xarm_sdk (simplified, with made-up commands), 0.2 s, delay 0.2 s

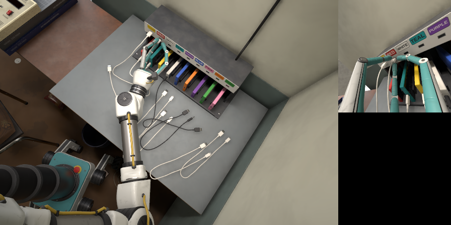R 665 -309 147, 100 1 2, 3 -43 -90, 18, tips 0 -16 199, 13 7 199, -13 8 199. Base. Camera 180 -464 841, 32 3 -95, 33 -94 8
arm.set_servo_cartesian([664.7, -309.2, 147.3, -88.6, -25.7, -89.9])
arm.set_gripper_position(87)
arm.move_thumb(0.0, -16.1, 198.9)
arm.move_index(12.5, 7.2, 198.5)
arm.move_middle(-13.2, 8.0, 198.9)
base.move(0.0, 0.0, 0.0)

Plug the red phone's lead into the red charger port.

arm.set_servo_cartesian([648.7, -303.8, 147.6, -89.9, -34.5, -90.5])
arm.set_gripper_position(120)
arm.move_thumb(0.0, -18.3, 199.6)
arm.move_index(16.8, 9.7, 199.5)
arm.move_middle(-16.5, 9.1, 199.8)
